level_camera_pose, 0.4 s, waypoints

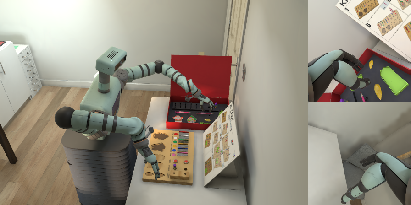R -50 966 830, 0 100 0, 53 0 -85, 81, tips 13 -10 103, 18 89 104, 3 90 105. L 297 1149 1469, 17 98 -6, -93 18 31, 30, tips 13 -18 104, 17 -61 106, 3 -60 105. Base. Camera 1266, -2 59 81, 100 4 0
R488742457500600500553500415081t500500500i500500500m500500500 L574787617517598494407518531030t500500500i500500500m500500500 B500500500

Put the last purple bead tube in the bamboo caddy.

L595790653525597499403525505029i500501500
